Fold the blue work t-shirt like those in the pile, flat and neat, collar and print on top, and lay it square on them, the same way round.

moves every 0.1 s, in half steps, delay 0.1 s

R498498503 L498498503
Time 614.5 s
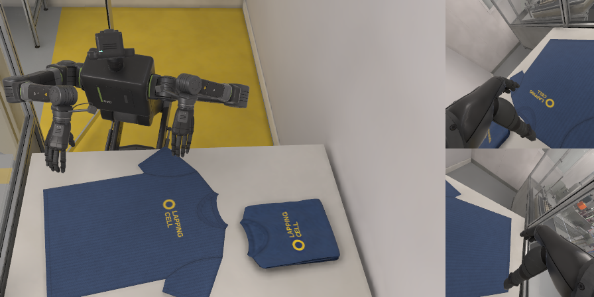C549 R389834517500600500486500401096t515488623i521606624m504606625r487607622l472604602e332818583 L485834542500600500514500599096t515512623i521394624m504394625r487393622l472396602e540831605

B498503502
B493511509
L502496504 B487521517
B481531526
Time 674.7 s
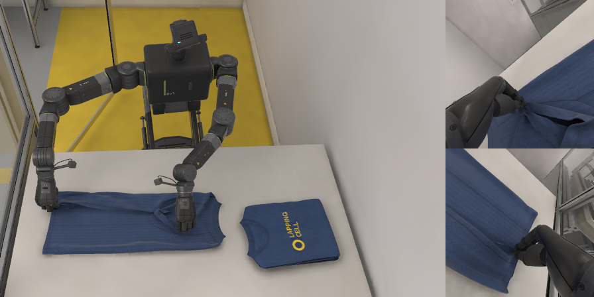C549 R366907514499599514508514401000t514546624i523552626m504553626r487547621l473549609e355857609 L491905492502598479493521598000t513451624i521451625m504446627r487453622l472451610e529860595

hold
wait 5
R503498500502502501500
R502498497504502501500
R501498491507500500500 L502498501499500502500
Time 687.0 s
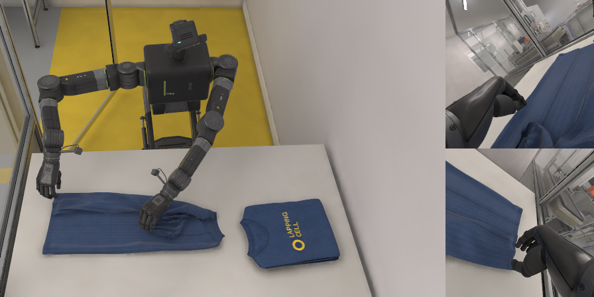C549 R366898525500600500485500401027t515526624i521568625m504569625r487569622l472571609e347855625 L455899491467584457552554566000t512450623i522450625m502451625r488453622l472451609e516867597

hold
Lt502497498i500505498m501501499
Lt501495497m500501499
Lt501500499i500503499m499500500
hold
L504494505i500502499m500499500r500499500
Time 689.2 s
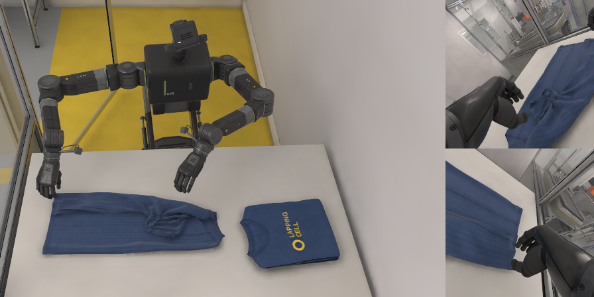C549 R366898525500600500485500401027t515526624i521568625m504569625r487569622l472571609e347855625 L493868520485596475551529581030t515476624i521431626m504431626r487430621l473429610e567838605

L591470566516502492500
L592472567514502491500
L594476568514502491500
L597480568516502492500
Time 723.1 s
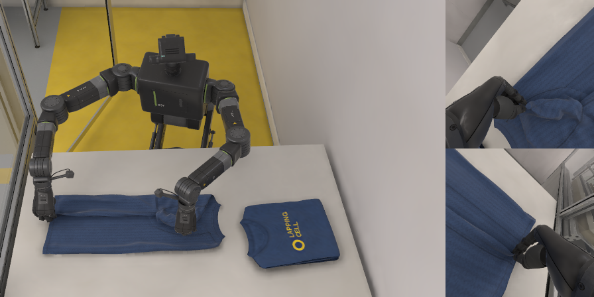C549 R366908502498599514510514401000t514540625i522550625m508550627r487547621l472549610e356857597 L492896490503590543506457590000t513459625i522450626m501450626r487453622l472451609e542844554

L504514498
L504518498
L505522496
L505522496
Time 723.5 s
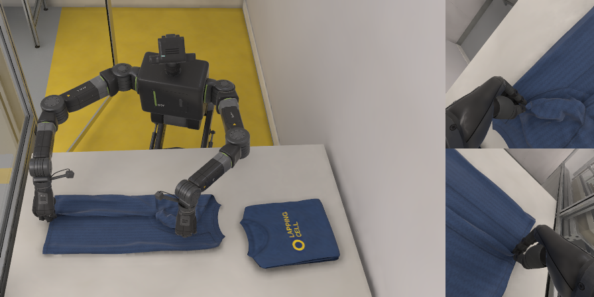C549 R366908502498599514510514401000t514540625i522550625m508550627r487547621l472549610e356857597 L493899490503590543506457590000t513459625i522450626m501450626r487453622l472451609e542845554

L502522497
L504520498498500499500
L504516498
L504514498
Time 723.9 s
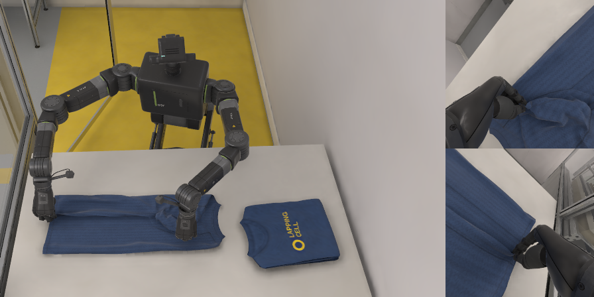C549 R366908502498599514510514401000t514540625i522550625m508550627r487547621l472549610e356857597 L493904488503591542506458590000t513459625i522450626m501450626r487453622l472451609e541848554

L503510500
L503508500
hold
hold
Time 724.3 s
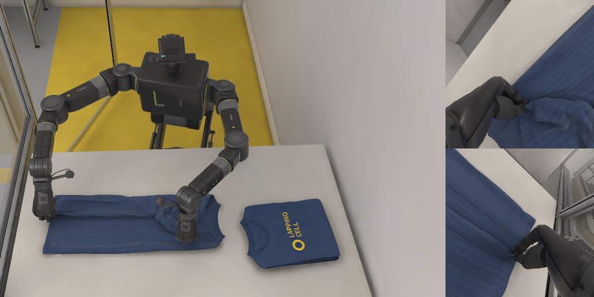C549 R366908502498599514510514401000t514540625i522550625m508550627r487547621l472549610e356857597 L493906488503591542506458590000t513459625i522450626m501450626r487453622l472451609e541849553

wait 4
Rt505532484i497484492m497489493r500502500l500502500 Lt506467484i497518491m503508495r500498500l500498501
R503496502t503514494i498497498m497499497r500508501l497509501 L502496501t504486493i499504497m502499497r499490501l499491501
R502494501t501493499i499512501m498512499r500520502l499517501 L502494501t502508499i499488501m501486500r499485501l499482501
Rt501484500i499516500m499515499r500519500l500519500 L502494501t502518500i499484500m501485500r500484500l501481500
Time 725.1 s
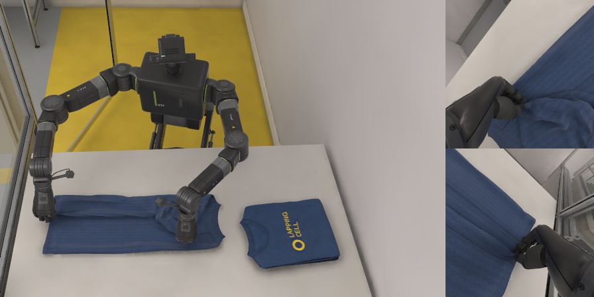C549 R366908502498599514510514402000t513541624i521552626m505553626r487552622l471554610e356857597 L493906488503591542506458590000t513458624i522447626m503446625r487447622l471445610e541849553

R502492501498500499500t501482500i500517499m499516499l502511499 L502494501t502520501i499483500m502486500r501490499l501488499
R503492502t500489501i500510499m499509500l502506499 L502492501t500512500i499490499r501491499l501494499
R503490502t500497500i500503500m500503500 L503490500t500503500i500497499m501497500
R503490502 L503488500m500499500r500497500
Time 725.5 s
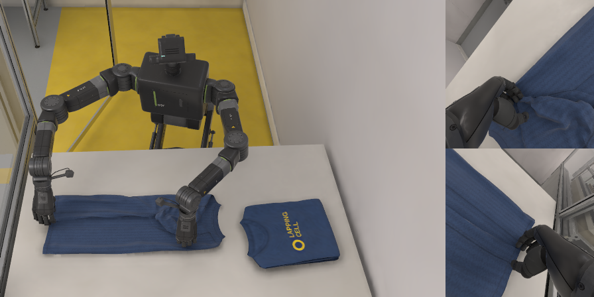C549 R366907502499599513510513401030t515524624i521570625m504569625r487569622l473570610e356857598 L493905487503591542506458590031t515477624i521430625m504431625r488432621l472429609e541849553

R502486501497498500500t500501500i500499500l500501500 L502482497497500500500
R502482501 L501476496
R501474506496502499500 L499466494492502501500
R501468508496504499500 L499458494486504502500
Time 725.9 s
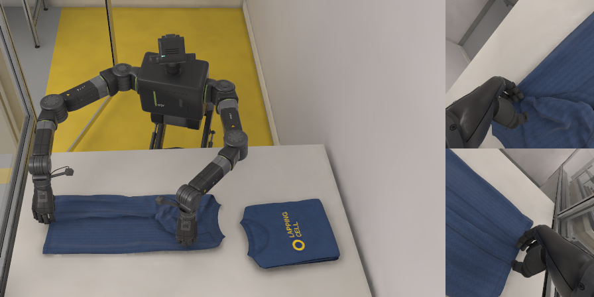C549 R366904502499599512511512401029t515525624i521569625m504569625r487569622l473571610e356857598 L493902486503591541506459591030t515476624i521431625m504430625r487430621l472428609e540848553

R501464513496508499500 L496448495482506502500e515472506
R503464520496510499500e486482519 L492446497482508502500e513470507
R502470524494510501500 L488450499483508503500e508474506
R502474524494508501500 L488456499486506502500
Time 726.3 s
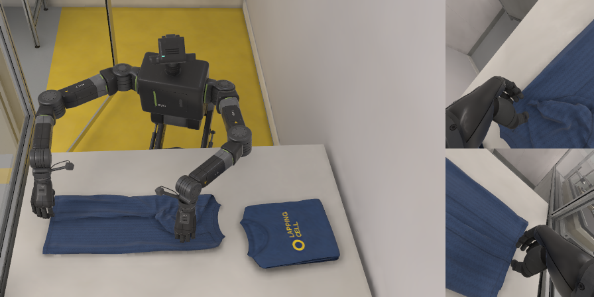C549 R366898505500600509505509401029t515525624i521569625m504569625r487569622l473571610e353854601 L492893484504595530511470595030t515476625i521431625m504430625r487430621l472428609e543842555

R503484517 L493472500492504501500
R501492508498502499500
L502498501
hold
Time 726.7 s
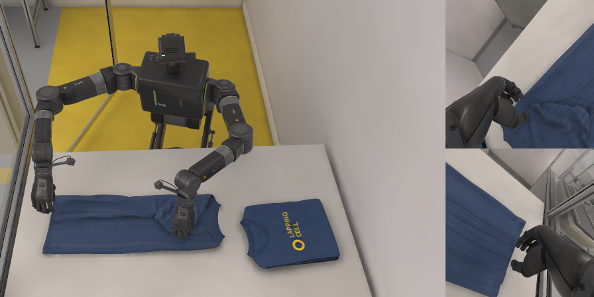C549 R366896507500600506502506400029t515525624i521569625m504569625r487569622l473571610e351852605 L490888484504597525513475596030t515476625i521431625m504430625r487430621l472428609e544840555

hold
R503496502
R507498500 L508498503499498502500 B500500498
R511498498500498500500 L512498504 B501500497
R515498496 L516498505500498500500 B501499495
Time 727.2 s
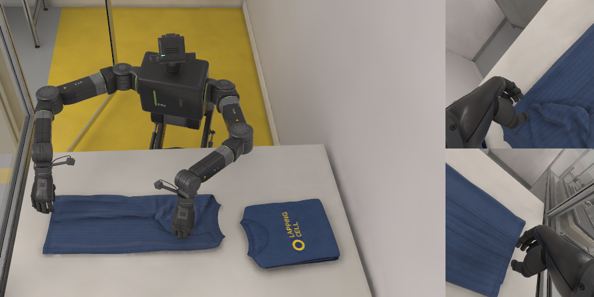C549 R367896507500600506502506400029t515525624i521569625m504569625r487569622l473571610e350852605 L490888484503597525513475596030t515476625i521431625m504430625r487430621l472428609e545840555

R520496492500496500500 L521498505500496500500 B501499494
R520498492 L524498508 B502499492
R526496492500496500500 L530496509500496500500 B502499490
R531498488500496500500 L535498510500496500500 B502499489
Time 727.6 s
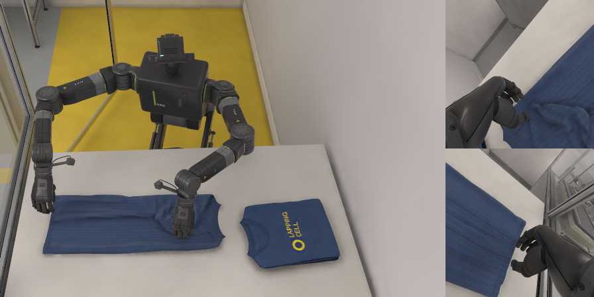C549 R367896507500600507502507400029t515525624i521569625m504569625r487569622l473571610e350852605 L490888484503597524513475596030t515476625i521431625m504430625r487430621l472428609e546840554

R534498487500494500500 L538498513500494500500 B503499488
R538496485500494500500 L543498512500494500500 B503499486
R540498482500492500500 L545498510500494500500 B503499485
R545498483500492500500 L549498514500492500500 B503499484
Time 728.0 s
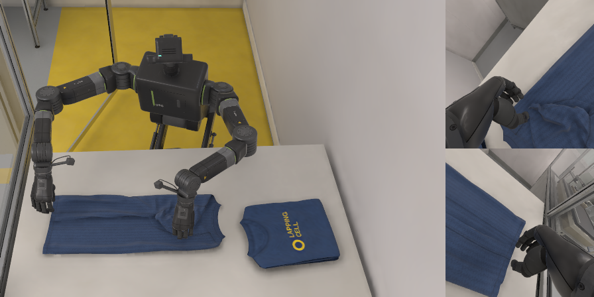C549 R366896507500600507502507400029t515525624i521569625m504569625r487569622l473571610e350853605 L490888484503597524513475596030t515476625i521431625m504430625r487430621l472428609e548840552

R546496481499492502500 L553498516500492500500e541494515 B503498482
R550496479499492502500 L557498517500492500500 B504498481
R551496478500492500500 L557496517500492500500 B504498481
R556498477500492500500e526496467 L561498515500492500500 B504498479
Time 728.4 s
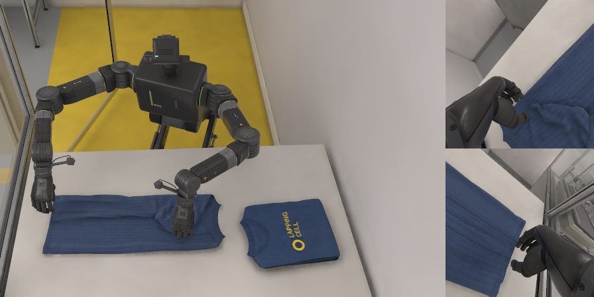C549 R366895507500600507503507400029t515525624i521569625m504569625r487569622l473571610e350853605 L490888484503597524513476596030t515476625i521431625m504430625r487430621l472428609e551839550

R558498478500492500500e527494466 L564500517500490500500 B504498478
R556496477498490499500e528496468 L566498518500490500500 B505498478
R560496475498490499500 L569496518501490498500 B505498478
R560500475500490500500 L567496516501490498500 B504498477
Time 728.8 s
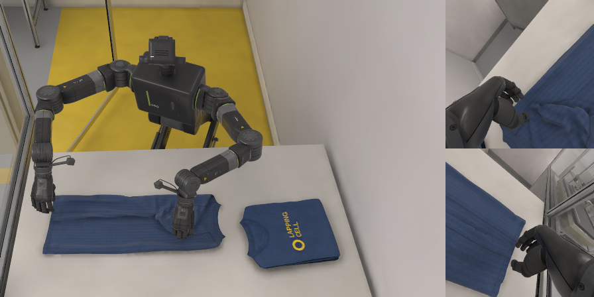C549 R366895507500600507502507400029t515525624i521569625m504569625r487569622l473571610e351852605 L490888484503597524513476596030t515476625i521431625m504430625r487430621l472428609e553840547

R562500473500490500500 L569498518500490500500 B504498476
R560496475500490500500 L569496520500490500500 B505498476
R563496474500490500500 L572498520500490500500 B505498476
R563500474500490500500 L569498518500490500500 B505498476
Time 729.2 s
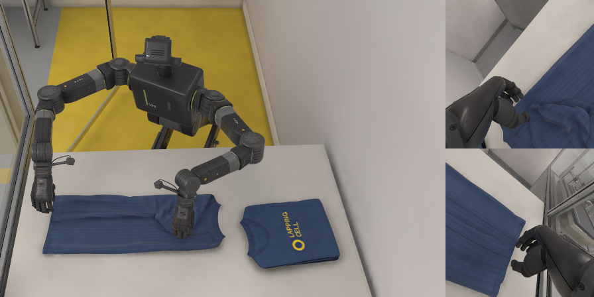C549 R366895508500600507502507400029t515525624i521569625m504569625r487569622l473571610e352852606 L490888484503597524513476596030t515476625i521431625m504430625r487430621l472428609e555841545

R563498474498488499500 L570498519500490500500 B505497476
R562498473497488500500e533496465 L569496520500488500500e547504531 B505497476
R560498475500490500500 L566496521501488498500 B505498476
R559496476500490500500 L568496519501490498500 B504498476
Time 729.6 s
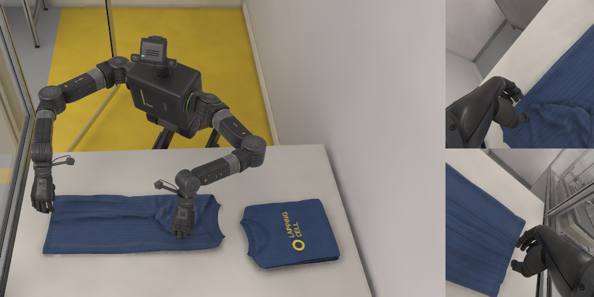C549 R366896507500600507502507400029t515525624i521569625m504569625r487569622l473571610e353852606 L490888484503597524513476596030t515476625i521431625m504430625r487430621l472428609e556843543

R560496475500490500500 L569498518500490500500 B504498477
R558498478498490499500 L565496520500490500500 B505498478
R555498478498490499500 L561496517500492500500 B505498479
R551500478500492500500 L558498515501492498500 B504498479
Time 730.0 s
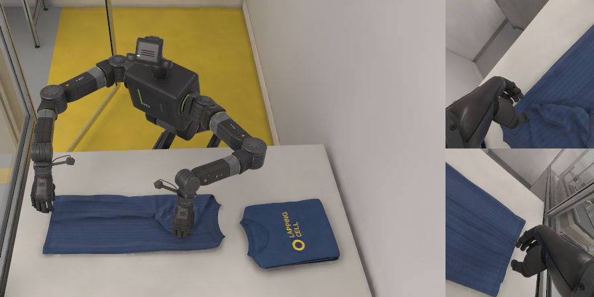C549 R366895508500600507502507400029t515525624i521569625m504569625r487569622l473571610e354852606 L490888484503597524513476596030t515476625i521431625m504430625r487430621l472428609e556845542

R551498478500492500500 L557498517500492500500 B504498480
R548496481499492502500 L554496517500492500500 B504498481
R547498482499492502500e530496475 L551496515500492500500 B503499483
R542498483500492500500e529494477 L547496514501492498500 B503499484
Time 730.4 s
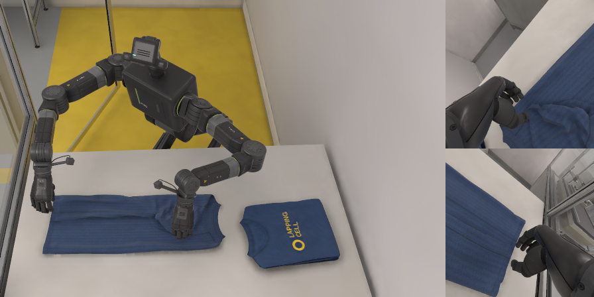C549 R366895508500600507502507400029t515525624i521569625m504569625r487569622l473571610e356852606 L490888484503597524514476596030t515476625i521431625m504430625r487430621l472428609e556849542

R539496484500494500500 L545498513500494500500 B503498485
R535498486498494499500 L541498512500494500500 B503498486
R531498488498494499500 L536496511500494500500 B502499487
R530496489 L532496511 B502499489
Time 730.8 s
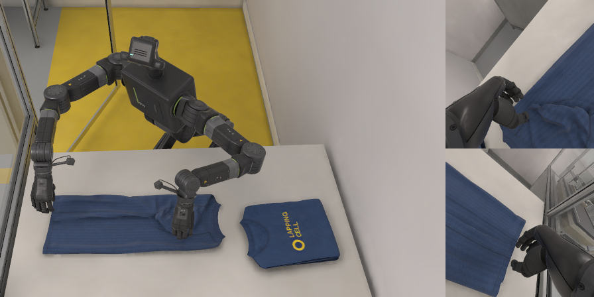C549 R366896508500600507502507400029t515525624i521569625m504569625r487569622l473571610e358852607 L490888484503597524514476596030t515476625i521431625m504430625r487430621l472428609e555851542

R529496491500496500500 L529498508500496500500 B502499491
R520498492500496500500 L524496508500496500500 B502500492
R515500496 L518496506 B501500493
R512498497500498500500 L514498505500498500500 B501499495
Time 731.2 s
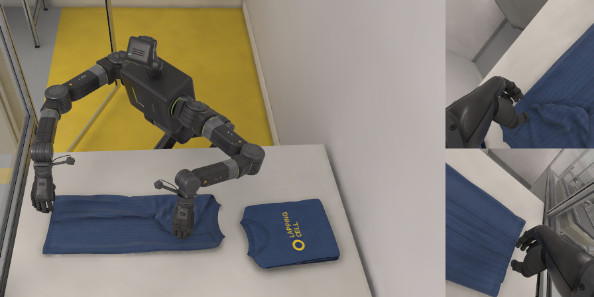C549 R366895508500600507502507400029t515525624i521569625m504569625r487569622l473571610e359852607 L490888484503597524513476596030t515476625i521431625m504430625r487430621l472428609e554853541

R507496500 L510498507 B501499497
R504496501
hold
hold
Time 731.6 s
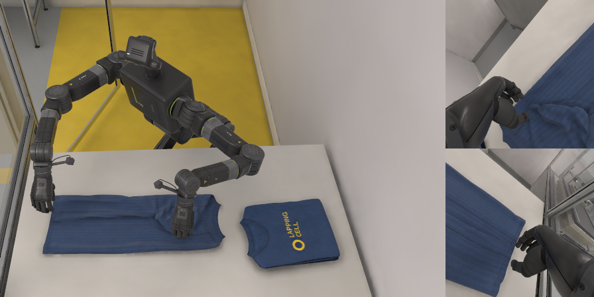C549 R366896508500600507502507400029t515525624i521569625m504569625r487569622l473571610e359852607 L490888484503597524514476596030t515476625i521431625m504430625r487430621l472428609e554854542

hold
L500496503
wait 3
R499498504t500497500i500503500m500503500r500503500l500503500 L489498502500502500500t500498500i500502500m500502500r500502500l500502500
R500498507 L477498501497504500500t500495499i500501500m500501500
